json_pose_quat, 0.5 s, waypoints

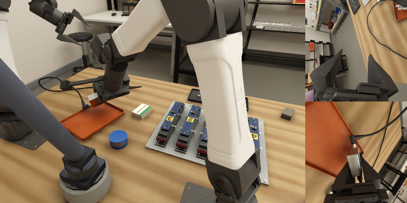R 247 149 43, 33 45 -83, 48 68 56, 19. L 403 295 211, 37 -73 -58, -50 37 -79, 75. Camera -186 -238 393, 77 33 -54, 39 -92 -1
{"right": {"position": [0.247, 0.149, 0.043], "rotation": [0.091, 0.292, 0.911, 0.277], "gripper": 0.019}, "left": {"position": [0.403, 0.295, 0.211], "rotation": [0.046, -0.326, 0.826, -0.458], "gripper": 0.075}}

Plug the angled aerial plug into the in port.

{"right": {"position": [0.247, 0.148, 0.032], "rotation": [0.090, 0.294, 0.911, 0.276], "gripper": 0.009}, "left": {"rotation": [0.045, -0.326, 0.826, -0.458]}}
